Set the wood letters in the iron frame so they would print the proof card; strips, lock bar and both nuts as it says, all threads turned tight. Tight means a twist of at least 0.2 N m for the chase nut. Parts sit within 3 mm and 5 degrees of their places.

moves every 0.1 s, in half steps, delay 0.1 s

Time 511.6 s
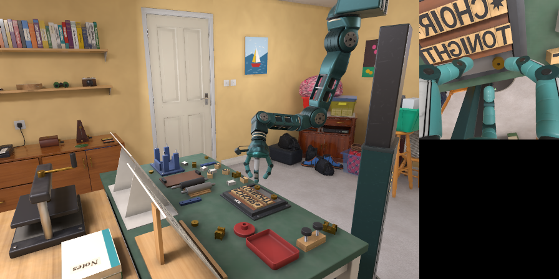C515 R549612498499600496527504596055t500464653i531518652m469518653e618558536

R493450454494504500500
R497470473
hold
hold
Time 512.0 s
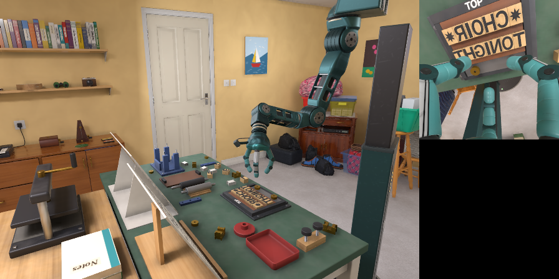C515 R548603490498600493529507595059t500462652i533519652m467519653e615557533

hold
hold
hold
hold
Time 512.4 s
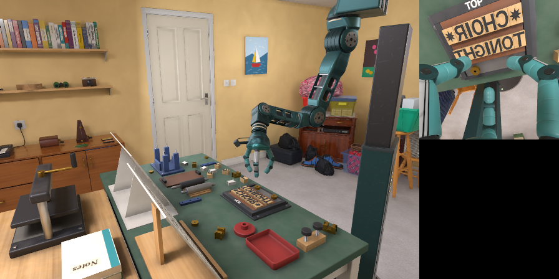C515 R548603490498600493529507595059t500462652i533519652m467519653e615557533

hold
hold
hold
hold
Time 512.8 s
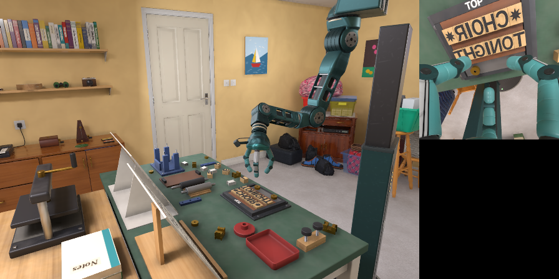C515 R548603490498600493529507595059t500462652i533519652m467519653e615557533

hold
hold
hold
hold
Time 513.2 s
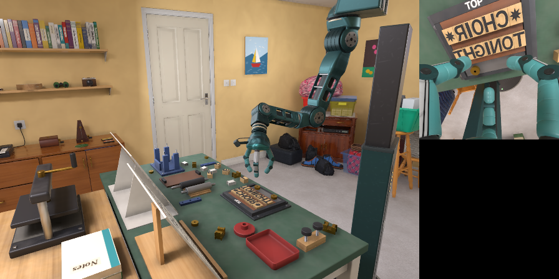C515 R548603490498600493529507595059t500462652i533519652m467519653e615557533

done
